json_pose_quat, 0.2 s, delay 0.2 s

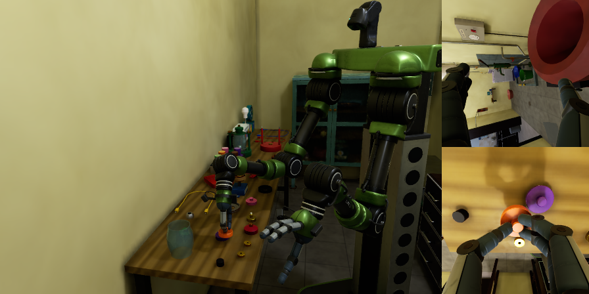R 624 86 75, 0 0 -100, -34 -94 0, 7, tips 0 -12 144, 12 12 146, -12 12 146. L 586 513 230, 82 47 -33, -29 -17 -94, 126, tips 0 75 145, 12 -74 147, -12 -74 147. Base. Camera 815 1122 690, -17 -94 -28, -98 19 -5
{"right": {"position": [0.624, 0.086, 0.075], "rotation": [0.000, -0.985, 0.174, -0.001], "gripper": 0.007, "thumb": [0.000, -0.012, 0.144], "index": [0.012, 0.012, 0.146], "middle": [-0.012, 0.012, 0.146]}, "left": {"position": [0.586, 0.513, 0.230], "rotation": [0.500, -0.708, 0.408, -0.288], "gripper": 0.126, "thumb": [0.000, 0.075, 0.145], "index": [0.012, -0.074, 0.147], "middle": [-0.012, -0.074, 0.147]}, "base": [0.000, 0.000, 0.000]}

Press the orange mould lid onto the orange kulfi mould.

{"right": {"position": [0.603, -0.021, 0.121], "rotation": [-0.005, -0.966, 0.259, 0.000], "gripper": 0.000, "thumb": [0.000, 0.007, 0.134], "index": [0.012, -0.005, 0.139], "middle": [-0.012, -0.005, 0.139]}, "left": {"position": [0.586, 0.512, 0.230]}}
